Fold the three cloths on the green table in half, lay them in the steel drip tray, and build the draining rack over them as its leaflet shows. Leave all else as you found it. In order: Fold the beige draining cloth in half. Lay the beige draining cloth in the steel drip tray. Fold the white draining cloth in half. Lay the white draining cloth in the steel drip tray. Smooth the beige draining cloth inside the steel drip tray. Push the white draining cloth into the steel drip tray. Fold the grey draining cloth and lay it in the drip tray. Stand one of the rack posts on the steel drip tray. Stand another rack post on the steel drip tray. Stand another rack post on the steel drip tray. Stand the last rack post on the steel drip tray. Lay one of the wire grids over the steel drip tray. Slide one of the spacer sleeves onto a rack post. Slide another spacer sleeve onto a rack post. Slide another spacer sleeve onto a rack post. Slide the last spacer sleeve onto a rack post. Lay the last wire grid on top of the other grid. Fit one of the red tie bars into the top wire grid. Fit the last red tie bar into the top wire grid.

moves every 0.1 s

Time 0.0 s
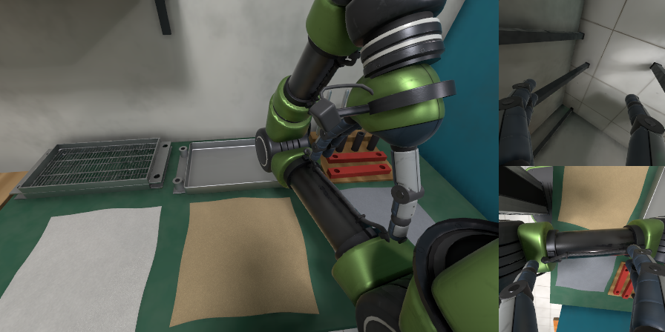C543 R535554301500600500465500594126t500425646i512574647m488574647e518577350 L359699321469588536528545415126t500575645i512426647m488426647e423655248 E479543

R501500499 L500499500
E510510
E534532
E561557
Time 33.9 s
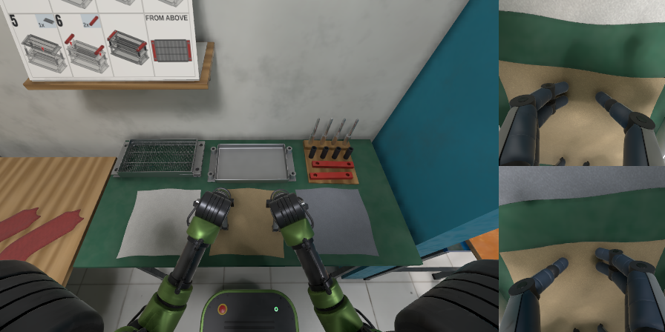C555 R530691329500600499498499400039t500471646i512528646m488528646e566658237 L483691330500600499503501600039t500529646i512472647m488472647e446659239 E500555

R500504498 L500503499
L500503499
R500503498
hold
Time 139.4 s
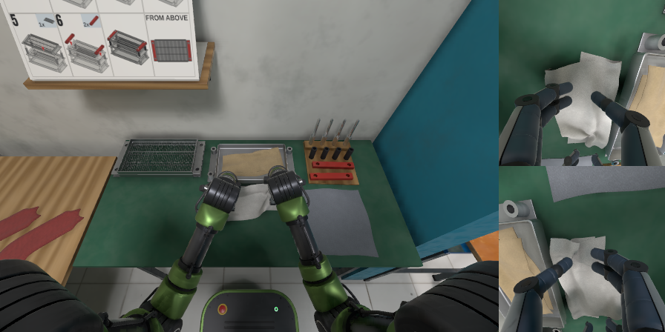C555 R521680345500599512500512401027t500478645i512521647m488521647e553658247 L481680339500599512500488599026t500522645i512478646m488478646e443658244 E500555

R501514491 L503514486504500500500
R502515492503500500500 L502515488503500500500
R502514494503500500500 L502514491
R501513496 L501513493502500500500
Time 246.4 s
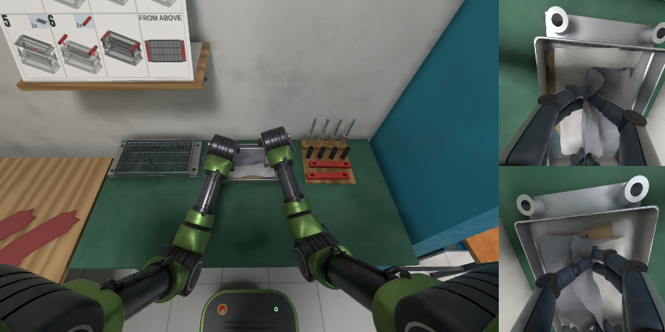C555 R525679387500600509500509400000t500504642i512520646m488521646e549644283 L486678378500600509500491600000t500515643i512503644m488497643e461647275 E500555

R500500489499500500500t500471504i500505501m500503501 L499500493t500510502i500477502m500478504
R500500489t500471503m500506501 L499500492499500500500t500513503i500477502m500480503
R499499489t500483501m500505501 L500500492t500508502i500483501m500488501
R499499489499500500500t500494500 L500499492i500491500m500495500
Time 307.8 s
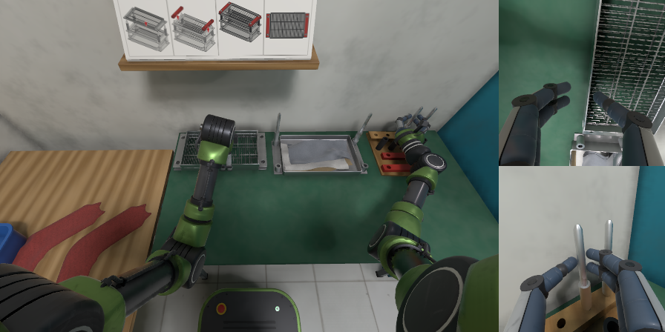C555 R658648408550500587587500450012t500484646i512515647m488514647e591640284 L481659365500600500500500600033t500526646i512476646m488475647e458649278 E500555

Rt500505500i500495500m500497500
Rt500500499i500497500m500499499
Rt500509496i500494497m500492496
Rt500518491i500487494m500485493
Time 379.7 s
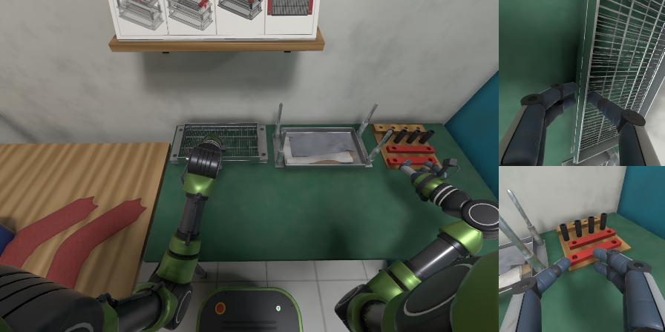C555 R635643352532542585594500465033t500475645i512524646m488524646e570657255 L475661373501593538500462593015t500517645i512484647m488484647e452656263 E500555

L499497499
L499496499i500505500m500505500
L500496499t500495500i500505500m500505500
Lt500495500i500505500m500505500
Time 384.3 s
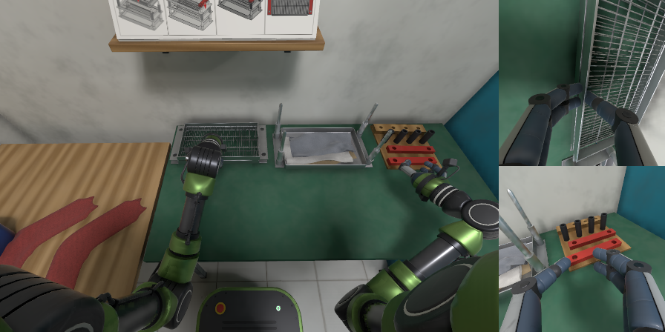C555 R635643352532542585594500465033t500475645i512524646m488524646e570657255 L475660373500593538500462593000t500509645i512493646m488493646e452656264 E500555

hold
L499499499t500489495i500509496m500509496
Lt500501500i500501500m500501500
Lt500502500i500499500m500499500
Lt500502500i500497500m500497500
Lt500502500i500496500m500496500
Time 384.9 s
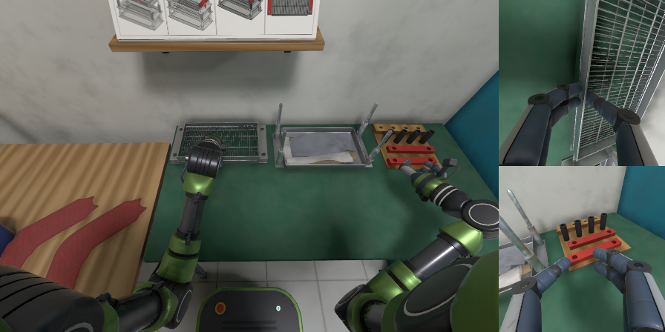C555 R635643352532542585594500465033t500475645i512524646m488524646e570657255 L475660373500593538500462593002t500512645i512492646m488492646e452656264 E500555

Lt500507500i500491500m500491500
Lt500510500i500491500m500491500
Lt500507500
Lt500503500
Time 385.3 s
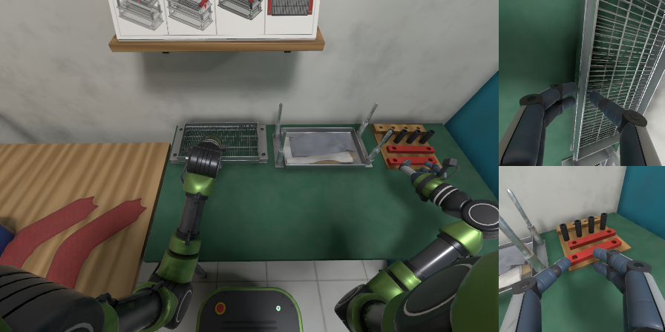C555 R635643352532542585594500465033t500475645i512524646m488524646e570657255 L475660373500593538500462593020t500520645i512483646m488483646e452656264 E500555

hold
hold
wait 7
R494497500500497495500t500501500
R488496501499495489500t500505498i500496499m500496499
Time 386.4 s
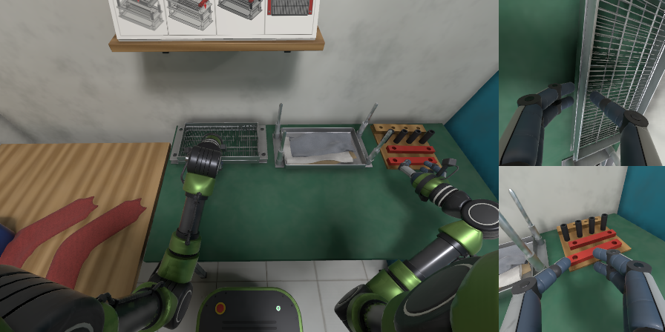C555 R635642352531541586594498467032t500475645i512524646m488524646e570657255 L475660373500593538500462593022t500520645i512481646m488481646e452656264 E500555

R482495502499492484500t500503500i500497500m500497500
R479494502499491481500t500504499
R476493502499490479500t500509498i500493499m500493499
R474493502498489477500t500501500i500499500m500499500
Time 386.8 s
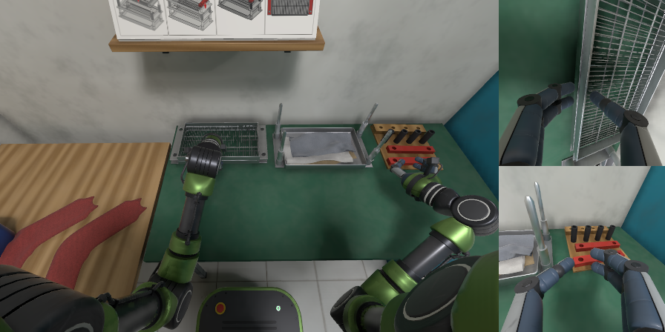C555 R629641353531536588595479475024t500480644i512521646m488521646e567657253 L475660373500593538500462593022t500520645i512481646m488481646e452656264 E500555

R472492503498488475500t500506499i500495499m500495499
R470492503498487473500t500496502i500501501m500501501
R467492503498486472500i500501501m500501501 L499500499
R465493503497486471500i500502501 L498500499
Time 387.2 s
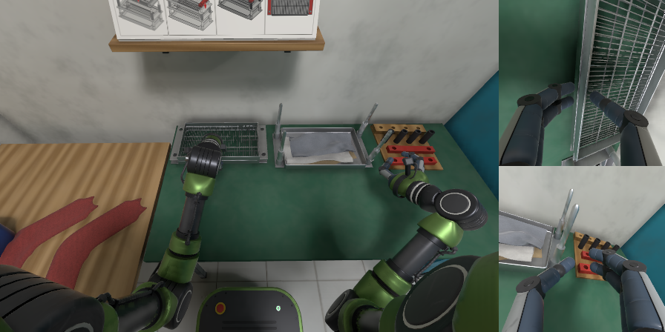C555 R619638354528529591586450489021t500481645i512519646m488519646e564658252 L475660373500593538500462593022t500520645i512481646m488481646e452656264 E500555

R463492503497485470500 L496500499
R462493503498484469500 L494499500500499500500
R459493503498483468500 L492499500
R457493503498482468500 L491499499500498500500
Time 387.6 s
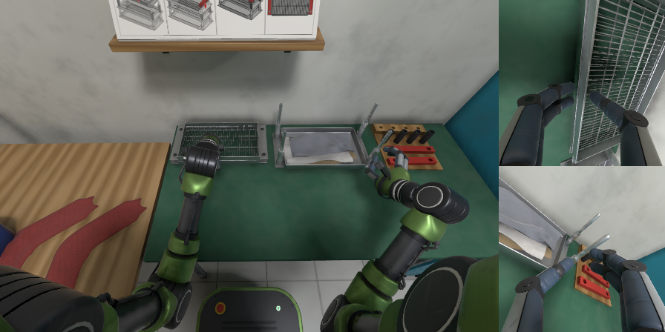C555 R604636356520523595559420507023t500479646i512519647m488519647e560658249 L473660374500593538499462593022t500520645i512481646m488481646e452656263 E500555

R455493504498481468500 L490499499
R453493504499480468500 L489499499500498500500
R451493504499479468500 L488499500500498500500
R448494503499478468500 L487499500500498500500
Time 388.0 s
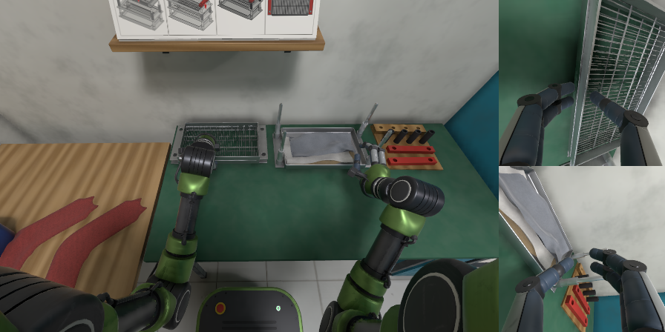C555 R588634358505520598522404518023t500479646i512520647m488519647e558658246 L469660374499593538497462593022t500520645i512481646m488481646e452656263 E500555

R446494503499477468500 L486500499500498500500
R445494503499477467500 L486500499500498500500
R444494503499476465500 L485500499500497500500
R444494503498475463500 L485499499
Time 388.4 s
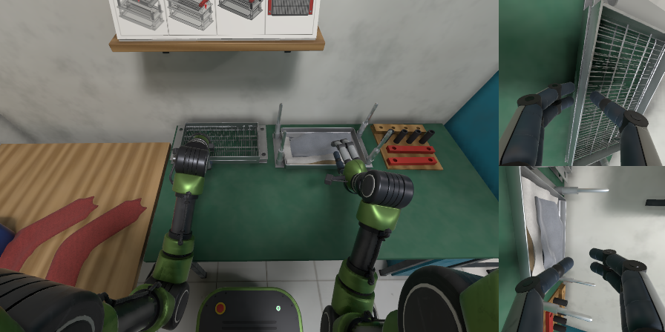C555 R569632360486523596478405520023t500479646i512520647m488519647e557658245 L465660374498593538494462592022t500520645i512481646m488481646e451657263 E500555

R443495503498475460500 L485499499500497500500
R443497503499474458500 L485499500
R441499501499474456500 L485500500500497500500
R440501499499474455500 L485500500
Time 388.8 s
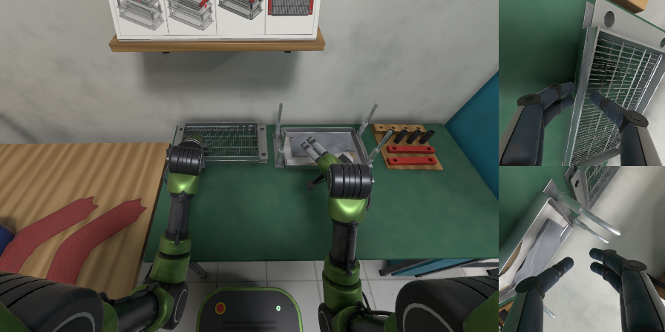C555 R549632361473536589430429508023t500479646i512520647m488520647e558658249 L460660374497593537491463592022t500520645i512481646m488481646e450657262 E500555

R438502497498475455500 L485499499500498500500
R438505496498476456500 L486499499500498500500
R440506497496478459500 L487499499500498501500
R443508499495481462500 L488499499500497501500
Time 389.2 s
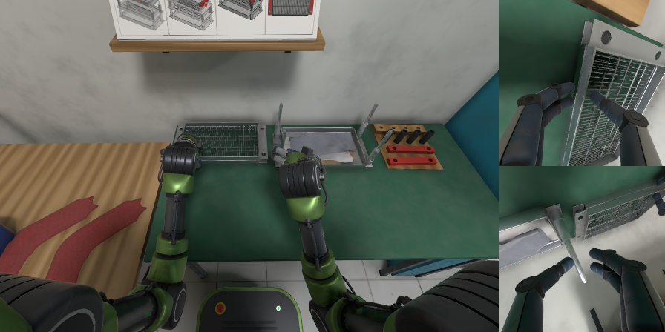C555 R530634360472552581406467489023t500479646i512520647m488520647e554657255 L456660374496593537490463592022t500520645i512481646m488481646e450657262 E500555

R449509503492485468500 L489499500
R455510507490488474500 L490499500500498500500
R462513517487493481500 L492499500
R467516528485498487500 L493500499500499500500
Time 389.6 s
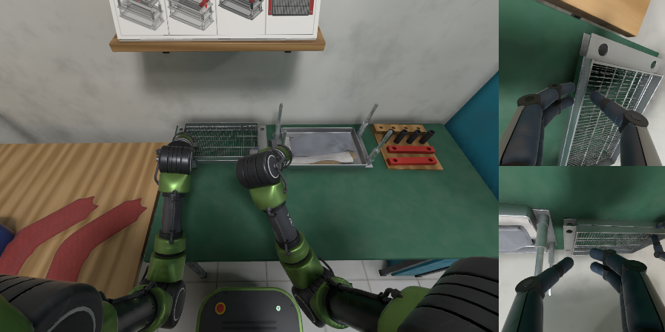C555 R513639364482571568403498476023t500479646i512520647m488520647e545655265 L452660374495593537487463592022t500520645i512481646m488481646e449657262 E500555

R471520543482502491500 L495500499500499500500
R475522554479505494500 L496500499
R486521559475505495500
R497517560473505496500
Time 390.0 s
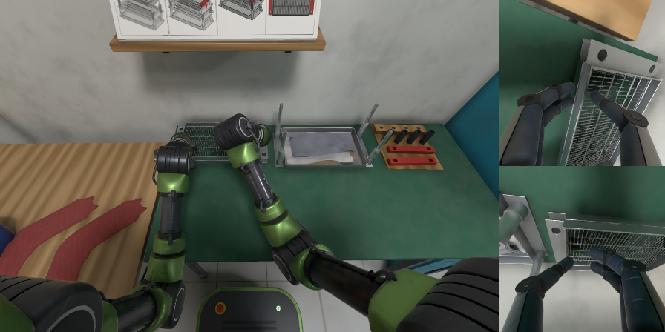C555 R506646379490585552402501480023t500479646i512520647m488520647e533646285 L450660374495593537487463592022t500520645i512481646m488481646e449657262 E500555

R507513555473504496500
R512511549474503496500
R513510540475503496500
R512509533477503497500
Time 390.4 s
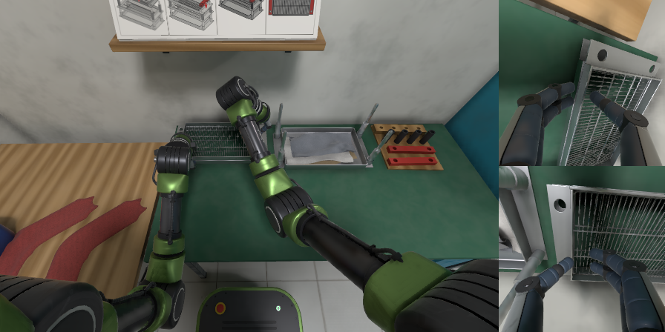C555 R509651397497598520401500484023t500479646i512520647m488520647e528629307 L450660374495593537487463592022t500520645i512481646m488481646e449657262 E500555

R511508526479503497500
R510507520482502498500
R507504512
R504502505495501500500
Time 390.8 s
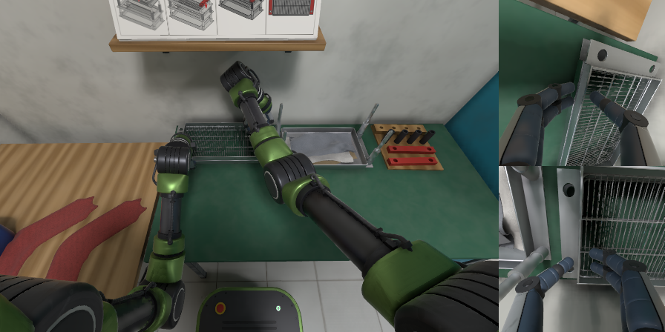C555 R512654403500600500401500487023t500479646i512520647m488520647e527612321 L450660374495593537487463592022t500520645i512481646m488481646e449657261 E500555

hold
R501499499500500500500
hold
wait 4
R502500498 L501498499
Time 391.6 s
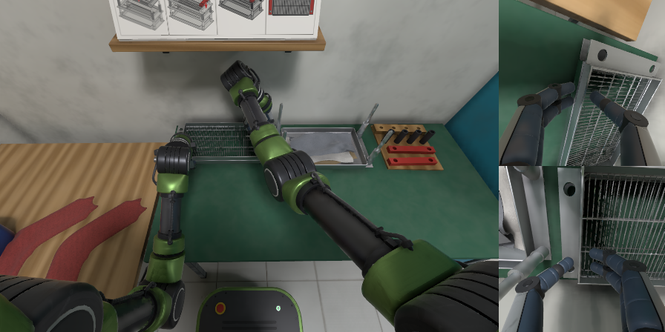C555 R512654404500600500401500487023t500479646i512520647m488520647e527610322 L450660374495593537487463592022t500520645i512481646m488481646e449657262 E500555

L502498499
hold
hold
R501499499
hold
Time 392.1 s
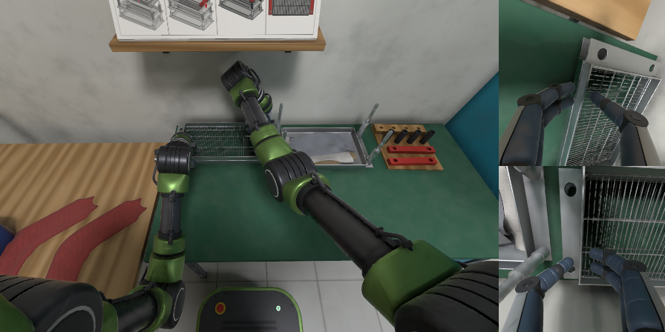C555 R512654403500600500401500487023t500479646i512520647m488520647e527611321 L451660374495593537487463592022t500520645i512481646m488481646e449657262 E500555

hold
R501500499
R502502499
R502505498
R502506498
R501507499
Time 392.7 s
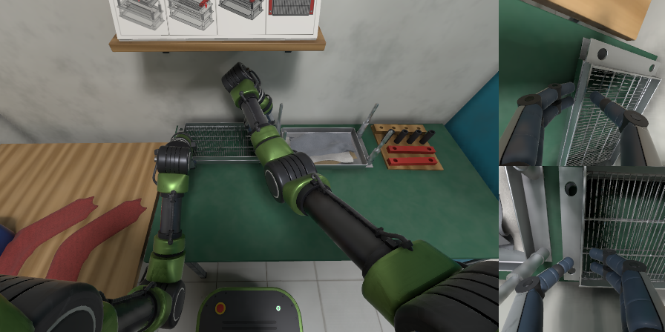C555 R513655403500600500401500487023t500479646i512520647m488520647e528611321 L451660374495593537487463592022t500520645i512481646m488481646e449657262 E500555

R501506499
R501506499
R501505498
R501504499
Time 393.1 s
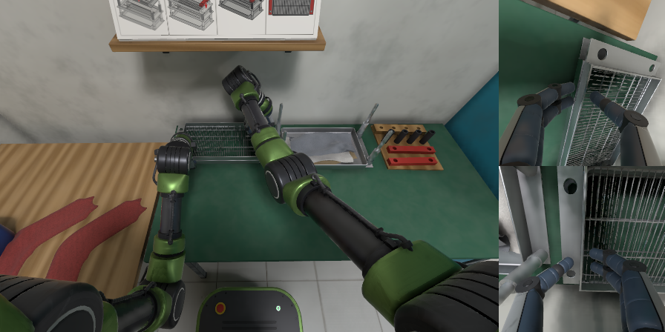C555 R513658403500600500401500487023t500479646i512520647m488520647e528612321 L451660374495593537487463592022t500520645i512481646m488481646e449657262 E500555

R500502499
R500502499
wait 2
R501501499
R501499499
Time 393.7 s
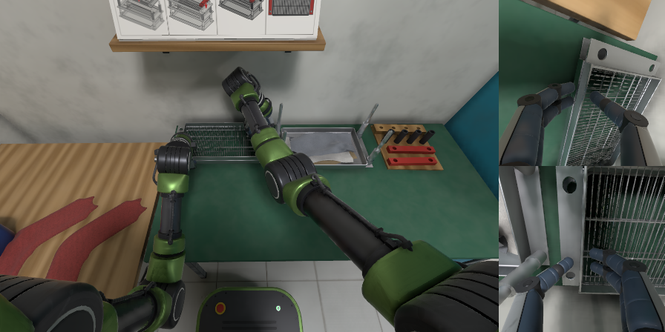C555 R513659404500600500401500487023t500479645i512520647m488520647e528612321 L451660374495593537487463592022t500520645i512481646m488481646e449657262 E500555

hold
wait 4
Rt500505500i500495500m500495500 Lt500495500i500504500m500504500
hold
Rt500505500i500495500m500495500 Lm500504500
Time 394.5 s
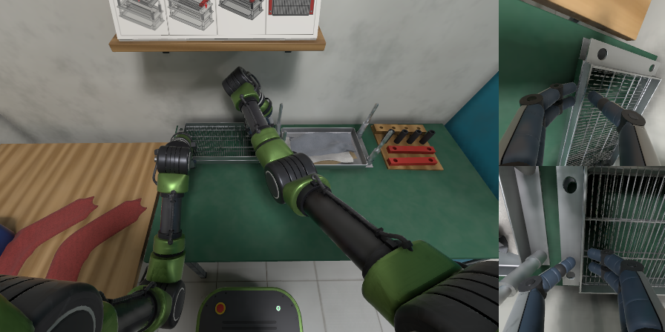C555 R513659403500600500401500487016t500483646i512516647m488516647e528612321 L451660374495593537487463592015t500516645i512484646m488484646e449657262 E500555

Rt500505500i500495500m500495500 Lt500495500i500504500m500504500
Rt500505500i500495500m500495500 Lt500495500i500504500m500504500
Rt500505500i500495500m500495500 Li500504500m500504500
Rt500505500i500494500m500495500 Lt500495500i500504500m500499500
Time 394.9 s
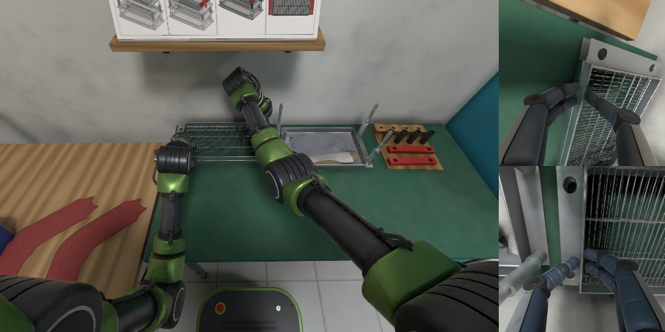C555 R513659403500600500401500487005t500488646i512511647m488511647e528612321 L451660374495593537487463592007t500512645i512488646m488487647e449657262 E500555

Rt500505500i500495500m500495500 Lt500495500i500504500m500499500
Rt500505500i500494500m500494500 Lt500495500i500504500
Rt500505498i500495498m500496498 Lt500501500i500502500
Rt500513493i500489494m500491495 Lt500492496i500506497m500507497
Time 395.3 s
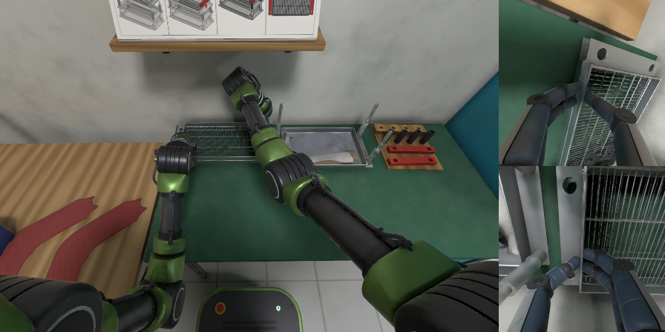C555 R513659403500600500401500487000t500491646i512509648m488506647e528612321 L451660374495593537487463592004t500509646i512490647m488486647e449657262 E500555

Rt500520488i500483491m500486492 Lt500484491i500513494m500514495
Rt500521487i500482490m500485492 Lt500478487i500517491m500518492
Rt500521488i500481491 Lt500481489i500517492
hold
hold
hold
R501500499
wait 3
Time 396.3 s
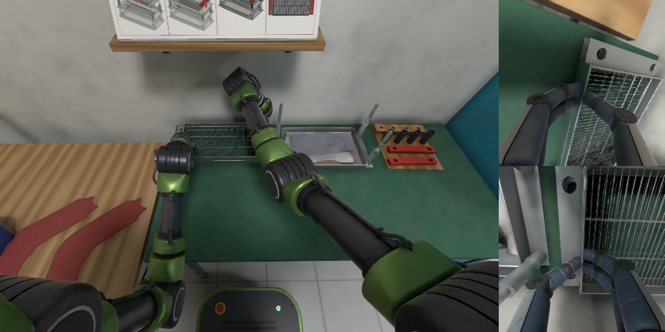C555 R513659403500600500401500487000t500493644i512508646m488505645e528612321 L451660374495593536487463592000t500506644i512491646m488488646e449657262 E500555

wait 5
R500499498
R500498498 L500497499
R500497498 L501495499
R501495499 L501494499
R501494499 L501493499
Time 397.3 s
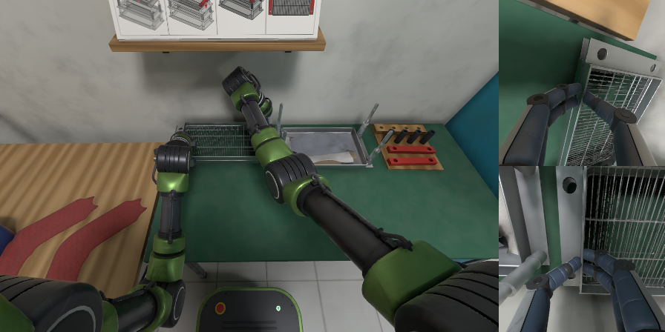C555 R513658403500600500401500487000t500492644i512508646m488505645e528612321 L451659373495593536487463592000t500506644i512491646m488488646e449657262 E500555

R501493499 L501493499
R501493498 L501493499
R500493498 L500493499
R500494499i500480490m500486493 L500494499
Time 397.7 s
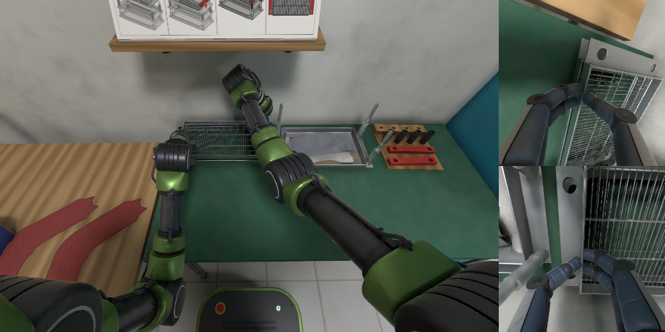C555 R513656403500600500401500487000t500492644i512508646m488505645e528612321 L451657373495593537487463592000t500506644i512492646m488488646e449656263 E500555

R500495499 L500494499
R501496499500500499500
R501497498 L501496499
hold
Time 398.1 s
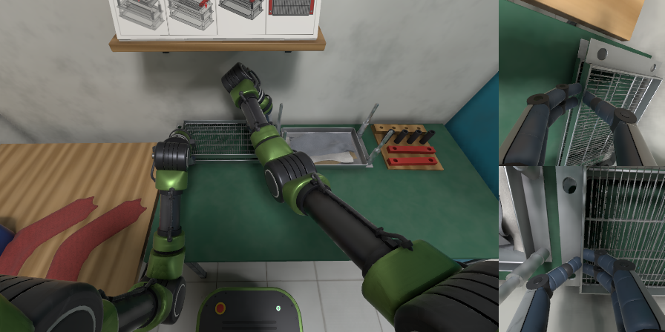C555 R513655403500600500401500487000t500492644i512508646m488505645e527611321 L451656373495593536487463592000t500506644i512492646m488488646e449656264 E500555

hold
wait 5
R501496499 L501496499
R501490499e500489502 L501490499e500491501
R501480499e500480502 L501480499e500482501
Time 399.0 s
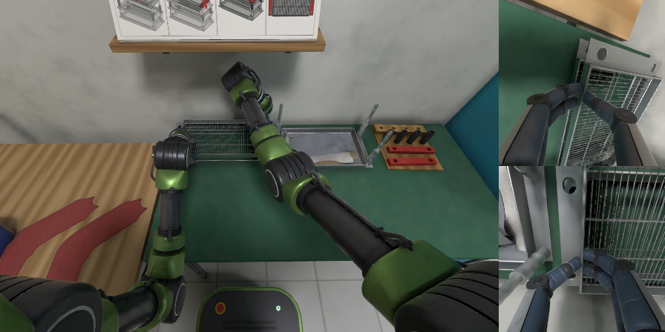C555 R512653401500600500401500486000t500492644i512508646m488505645e528609319 L451653370494593536485463592000t500506644i512492646m488488646e451655261 E500555

R501472499e500472502 L501472499e500475502
R500468498e500470502 L500468499e500473503
R500468498e500470502 L500468499e500473503
R500472498m500487494e500471501 L500472499e500473501
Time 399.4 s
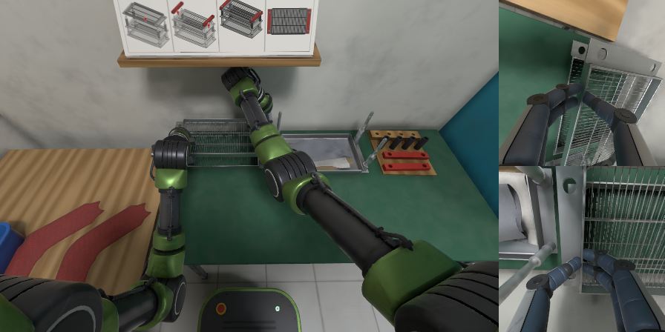C555 R507651400500600500401500487000t500492644i512508646m488505645e523609318 L446652370495593537486463592000t500506644i512492646m488488646e445655261 E500555

R501481499e500475501 L501481499e500476497
hold
hold
hold
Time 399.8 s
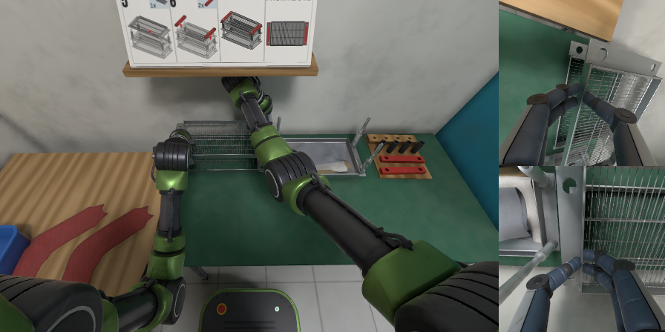C555 R508655403500600500401500487000t500492644i512508646m488505646e523610321 L446655373495593536486463592000t500506644i512492646m488488646e445655263 E500555

Lt500482490m500517492
hold
hold
R500498497501499500500 L501498497502499500500
R500497496 L501498494
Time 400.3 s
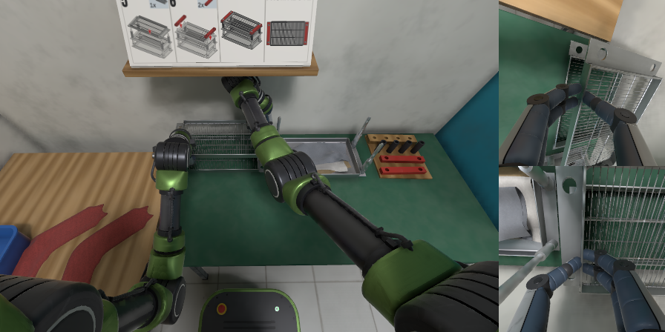C555 R508654403500600500401500487000t500492644i512508646m488505646e523610321 L446655373495593537486463592000t500506644i512492646m488488645e445655263 E500555

R499497494502498500500 L501498491503498500500
R498496493503498500500 L500498489503498500500
R497496492504497500500 L500499487504497500500
R497496491504497500500 L501500486505497500500
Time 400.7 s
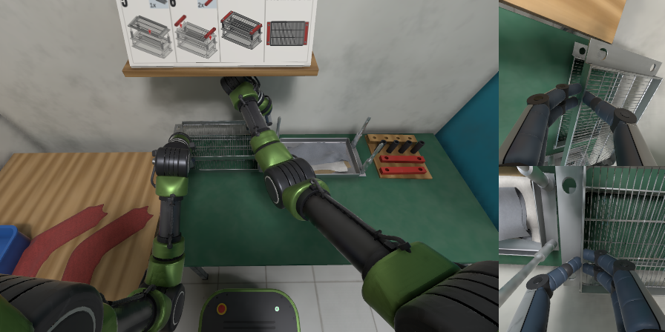C555 R507654401500600503401501485000t500492644i512508646m488506646e523614318 L446655370494592539484460590000t500506644i512492646m488488645e445656258 E500555

R497496490504496500500 L501500484505496500500
R497496489504496500500 L501500482505496500500
R497495487505496500500 L502500481505496501500
R498495486505496500500 L502500480506497501500
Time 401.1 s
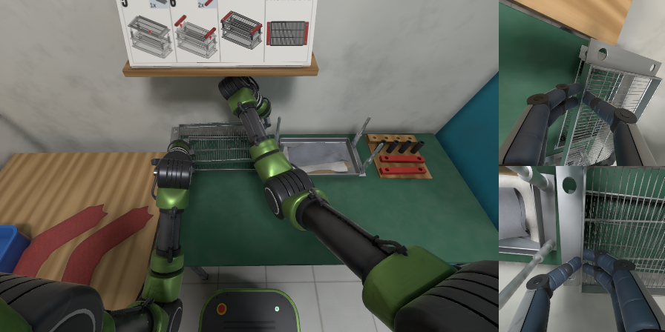C555 R506653398500600508402501480000t500492644i512508646m488505646e523620314 L446656364492590544480456587000t500506644i512492646m488488645e444657250 E500555

R498495485505496500500i500479489 L503500479506497501500
R498495484505496500500 L503500477506496500500
R498495483505496501500 L503500477506496500500
R498495483505496501500 L503500477506496500500
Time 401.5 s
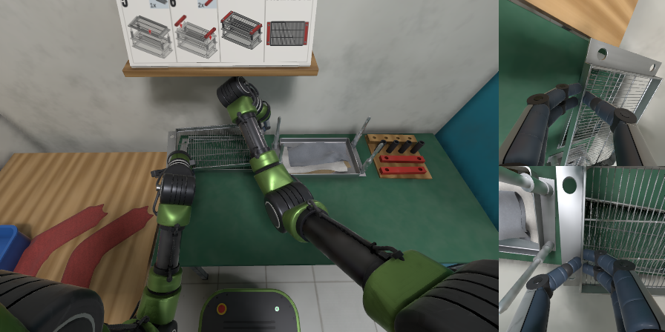C555 R505651394499599514403502476000t500492644i512508646m488505646e524626308 L446656358489587549477450584000t500506644i512492646m488488645e442657240 E500555

R498495483505496501500 L503500476506496501500
R498495482505496500500 L503500476506496501500
R498495482505496500500 L503500476505496501500
R498495481505496500500 L503500476505496501500
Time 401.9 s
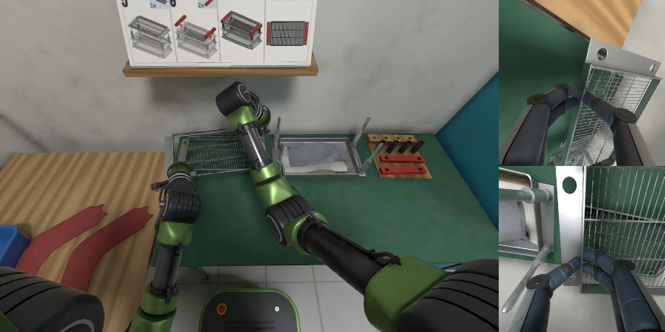C555 R504650388497598520404503472000t500492644i512508646m488505645e524632302 L447656350486583554474445579000t500506644i512492646m488488645e439655230 E500555

R498495481505496501500 L503500477505497501500
R499495482505497501500 L503499477505497501500
R499495482504497501500 L503499478505497501500
R499496482504497501500 L503499479505497501500
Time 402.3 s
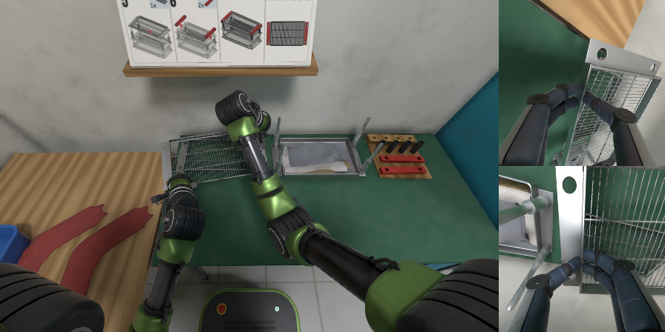C555 R503648383495597525405503469000t500492644i512508646m488505646e526637297 L448657343483580557472440575000t500506644i512492646m488488645e434653221 E500555

R499496483503497500500 L502500480504497501500
R499496484503498500500 L503500481504498500500
R499497485503498500500m500488495 L502500482503498500500
R500497486 L502499484503498500500
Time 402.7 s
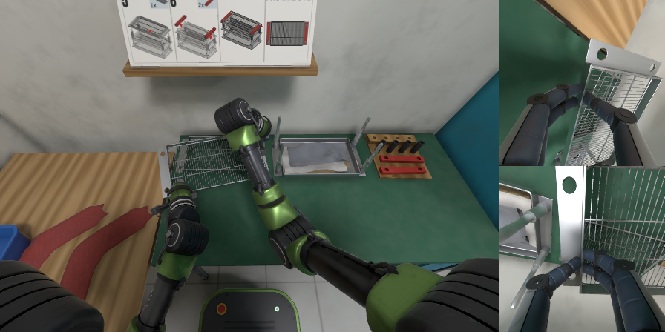C555 R503647378494596529406504466000t500492644i512508646m488505646e527640292 L448657336482578560470437572000t500506644i512492646m488488645e429651216 E500555

R500497487502498501500 L502499486503498501500
R500497488 L502499488
R500498490502499500500 L502499490502499501500
R500498492 L502499492
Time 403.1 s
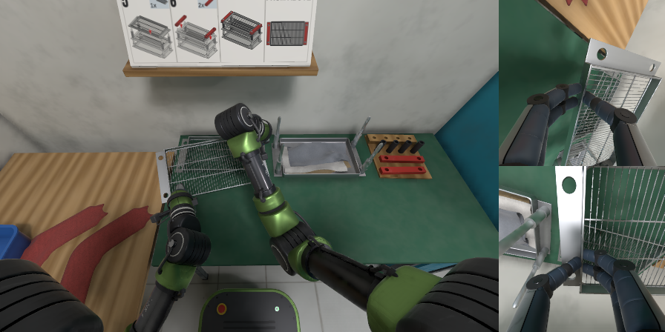C555 R502647374493595531406504465000t500492644i512508646m488505646e527642289 L449657332480576562469435570000t500506644i512492646m488488645e425649213 E500555

R501499495501499500500 L501499495
hold
L501499499501500500500
hold
